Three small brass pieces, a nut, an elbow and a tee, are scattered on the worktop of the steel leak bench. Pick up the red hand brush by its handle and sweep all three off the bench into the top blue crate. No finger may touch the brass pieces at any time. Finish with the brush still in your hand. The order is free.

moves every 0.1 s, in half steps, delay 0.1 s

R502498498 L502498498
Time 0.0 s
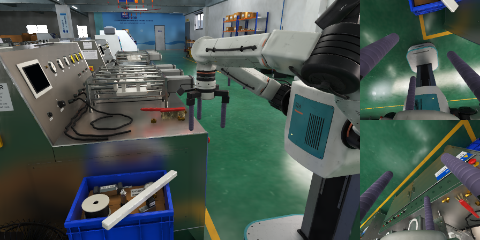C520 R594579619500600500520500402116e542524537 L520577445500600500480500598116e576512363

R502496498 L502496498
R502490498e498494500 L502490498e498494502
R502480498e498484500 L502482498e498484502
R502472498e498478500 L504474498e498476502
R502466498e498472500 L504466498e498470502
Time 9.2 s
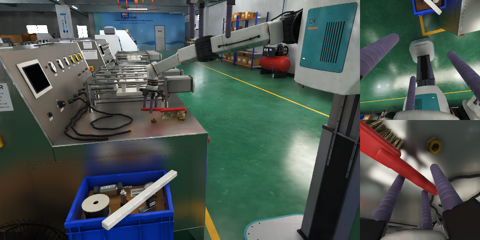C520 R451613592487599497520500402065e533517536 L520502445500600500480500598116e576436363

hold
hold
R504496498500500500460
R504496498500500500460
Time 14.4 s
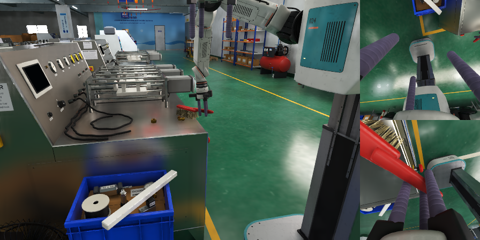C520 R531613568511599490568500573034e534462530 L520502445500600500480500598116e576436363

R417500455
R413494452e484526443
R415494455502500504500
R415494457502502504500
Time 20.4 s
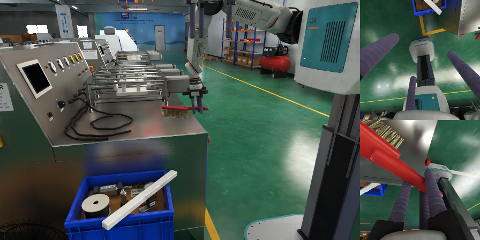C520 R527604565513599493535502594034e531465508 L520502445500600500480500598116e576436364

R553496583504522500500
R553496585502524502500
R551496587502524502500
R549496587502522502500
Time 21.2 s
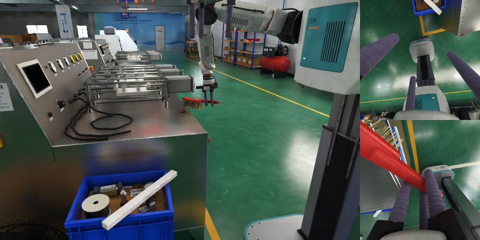C520 R548606603511599490565501576034e533474540 L520502445500600500480500598116e576436363

R490548495502504502500
R461532455e484524465
R438506430e480504437
R431494420e482492429
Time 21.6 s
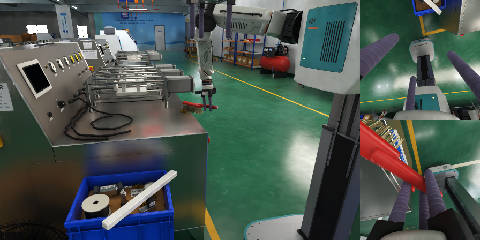C520 R541614596510599490567500574034e531478534 L520503445500600500480500598116e576437363

R435494420e486494433
R437496424e488500433
R434496426e490504431
R433498424e492508429
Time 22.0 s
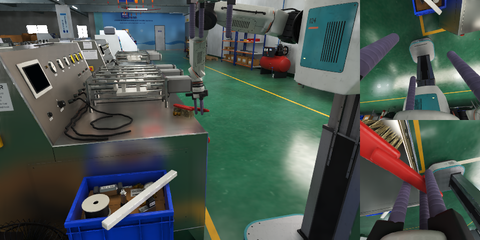C520 R528613581510599491567500575034e528477523 L520502445500600500480500598116e576436363

R433496422e496506434
R435496422502498502500
R435494424
R435494424
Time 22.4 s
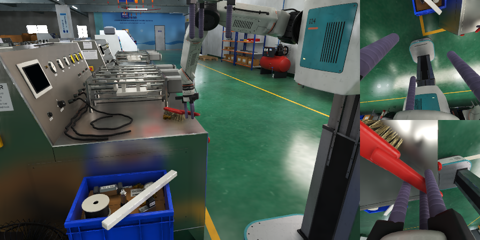C520 R511613562511599491566500575034e528479504 L520502445500600500480500598116e576436363

R434496426
R434496426498498506500
R436496428494496508500
R446494435491490509500
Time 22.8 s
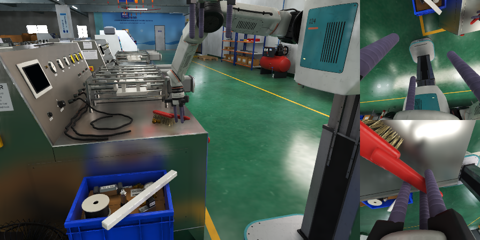C520 R496613545509599488565503576034e529480494 L520502445500600500480500598116e576436364

R459494449491476509500
R485492489491452509500
R510494527494432508500
R519496549496432504500
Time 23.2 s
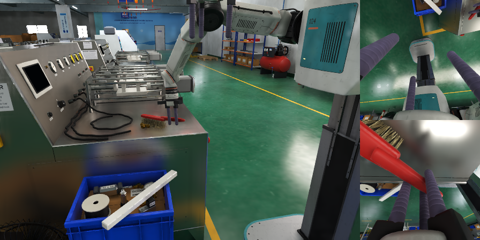C520 R491613541508598484542511590034e529479495 L520502445500600500480500598116e576436364

R519496553498444502500
R512494535500468502500
R503494510
hold
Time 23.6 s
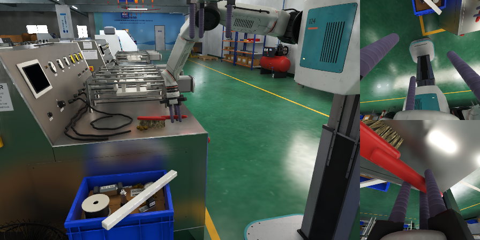C520 R494613550513598485509514599034e528478505 L520502445500600500480500598116e576436364

R502496498502500502500
R502496502
R491496511502496502500
R479496521504490502500
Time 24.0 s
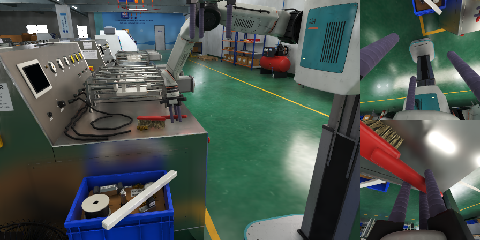C520 R493613550513598487507512599034e528479505 L520502445500600500480500598116e576436364

R477496523504490502500
R482496505500492502500
R491496425484494503500
R500496342468494504500e503478480
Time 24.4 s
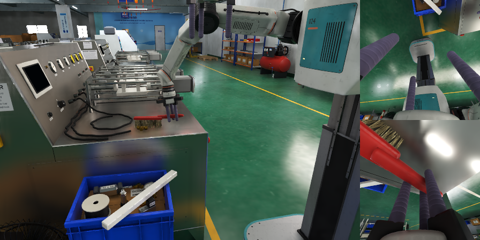C520 R489613551514598487502513599034e527481507 L520502445500600500480500598116e576436364

R503494298466492502500e504478466
R504490302470494500500
R506472372478494501500
R506452464
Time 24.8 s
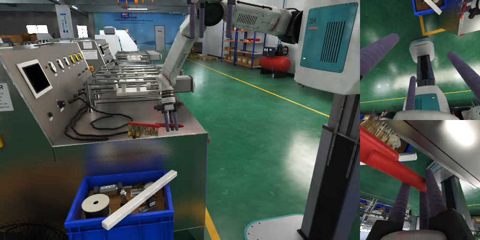C520 R489611510515593465497536593034e529474497 L520502445500600500480500598116e576436363

R504438524500504502500
R507438545506508502500
R509452543506506500500
R508470533506504500500
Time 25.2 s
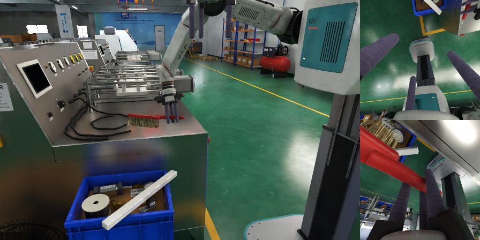C520 R490599517513593466501534594034e532464498 L520502445500600500480500598116e576436364

R505486518
hold
hold
hold
